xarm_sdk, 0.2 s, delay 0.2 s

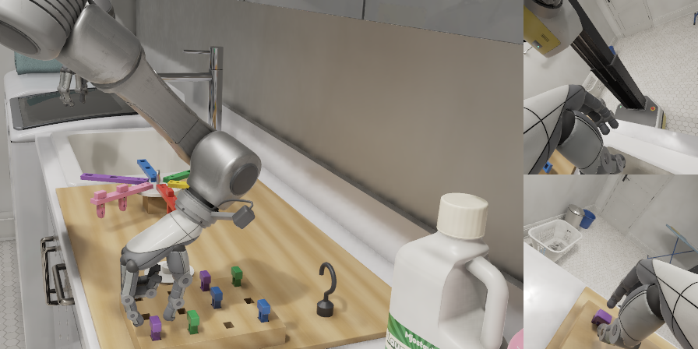R 371 -542 78, 0 -1 -100, -100 6 0, 14, tips 15 30 134, 16 73 135, 7 47 80, -11 44 71. L 444 485 186, 0 0 -100, 73 69 0, 38, tips 14 -23 134, 26 -77 136, 7 -77 136, -11 -43 71. Base. Camera 146 -1330 541, 42 86 -30, 90 -42 4
right.set_servo_cartesian([371.0, -542.0, 77.7, 179.9, -0.3, -93.4])
right.set_gripper_position(116)
right.move_thumb(15.1, 29.7, 134.0)
right.move_index(16.3, 73.3, 135.3)
right.move_middle(6.7, 46.8, 79.7)
right.move_ring(-10.8, 43.7, 71.1)
left.set_servo_cartesian([444.3, 485.2, 186.1, -179.9, 0.0, 133.3])
left.set_gripper_position(309)
left.move_thumb(14.1, -23.5, 134.2)
left.move_index(26.1, -77.4, 135.6)
left.move_middle(7.1, -77.4, 135.5)
left.move_ring(-11.0, -43.3, 71.2)
base.move(0.0, 0.0, 0.0)

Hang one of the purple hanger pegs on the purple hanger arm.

right.set_servo_cartesian([371.7, -542.1, 71.5, 180.0, -0.1, -93.2])
right.set_gripper_position(56)
right.move_thumb(15.5, 34.8, 134.0)
right.move_index(16.5, 67.4, 135.3)
right.move_middle(6.6, 46.7, 79.7)
right.move_ring(-10.8, 43.7, 71.2)
left.set_servo_cartesian([444.2, 485.1, 186.1, -179.9, 0.0, 133.3])
left.move_thumb(13.6, -23.4, 134.2)
left.move_index(26.1, -77.0, 135.6)
left.move_middle(7.1, -76.7, 135.5)
left.move_ring(-11.0, -43.3, 71.3)
base.move(0.1, 0.0, 0.0)
